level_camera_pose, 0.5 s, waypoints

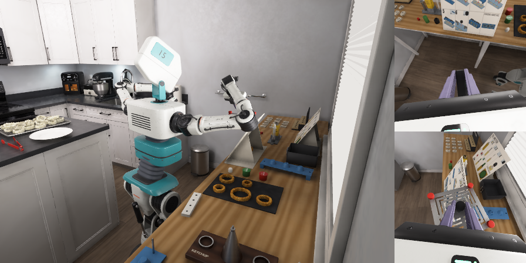R 274 349 1433, 42 75 51, 77 0 -63, 28. L -107 467 1754, 57 82 -6, -10 0 -99, 25. Base. Camera 1566, 0 32 95, 100 0 0
R569587608542575551577500437028 L473617688557582494490500401025 B500500500

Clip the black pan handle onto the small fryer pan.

R569587608542575551577500437000 L473617688557582494490500401000 B511500497
